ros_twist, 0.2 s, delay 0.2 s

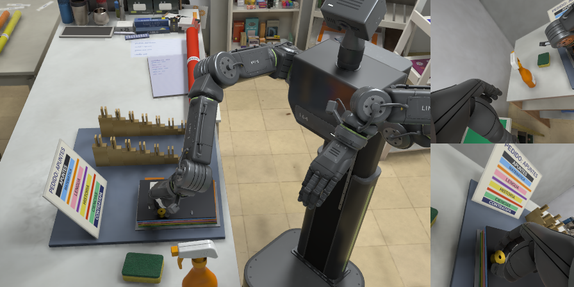R 622 -116 61, 0 -1 -100, 31 -95 1, 15, tips 11 24 104, 20 53 105, 5 52 104, -9 36 47, -18 35 43. L 443 223 306, 0 0 -100, -100 0 0, 81, tips 13 10 103, 18 -89 104, 3 -90 105, -11 -90 102, -24 -88 86. Base. Camera 1039 564 990, -50 -56 -66, -75 66 1

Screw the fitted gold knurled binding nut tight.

right_twist: {linear: {x: -0.001, y: 0.001, z: 0.002}, angular: {x: 0.02, y: 0.00, z: 1.85}}
right_gripper: {position: 0.022}
right_thumb: {thumb_x: 0.000, thumb_y: -0.014, thumb_z: 0.001}
right_index: {index_x: 0.001, index_y: 0.014, index_z: 0.000}
right_middle: {middle_x: 0.000, middle_y: 0.015, middle_z: 0.001}
right_ring: {ring_x: 0.000, ring_y: 0.000, ring_z: 0.000}
right_little: {little_x: 0.000, little_y: 0.000, little_z: 0.000}
left_twist: {linear: {x: -0.002, y: 0.000, z: 0.001}, angular: {x: 0.00, y: 0.00, z: 0.00}}
left_gripper: {position: 0.081}
left_thumb: {thumb_x: 0.000, thumb_y: 0.000, thumb_z: 0.000}
left_index: {index_x: 0.000, index_y: 0.000, index_z: 0.000}
left_middle: {middle_x: 0.000, middle_y: 0.000, middle_z: 0.000}
left_ring: {ring_x: 0.000, ring_y: 0.000, ring_z: 0.000}
left_little: {little_x: 0.000, little_y: 0.000, little_z: 0.000}
cmd_vel: {linear: {x: 0.001, y: 0.001}, angular: {z: 0.00}}
